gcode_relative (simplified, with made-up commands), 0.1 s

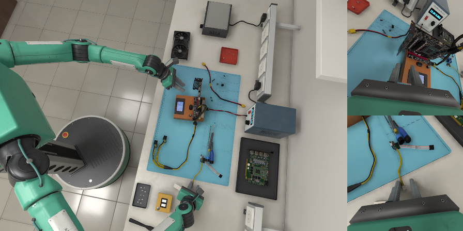R 499 -624 14, 50 27 -82, 48 -88 0, 26. L 731 -187 93, 43 -60 -67, -58 -76 30, 28. Camera 446 -531 1116, 15 23 -96, 83 -56 0

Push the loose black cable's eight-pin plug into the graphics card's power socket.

T1 G91 G1 X-1.3 Y-0.6 Z2.4
